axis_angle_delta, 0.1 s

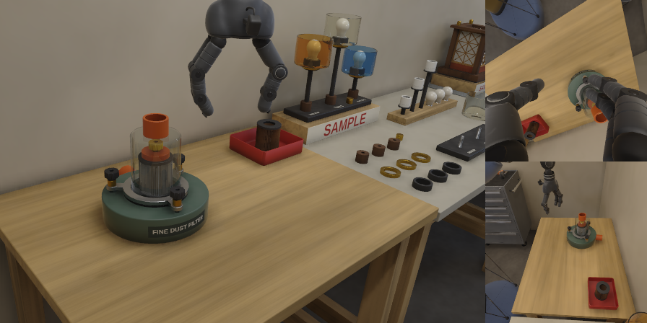R 704 7 1093, -1 0 -100, 81 59 -1, 79, tips 0 -52 177, 15 50 178, -15 50 179. Camera 387 713 1345, 35 -83 -43, -91 -41 7

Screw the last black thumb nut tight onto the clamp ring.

done
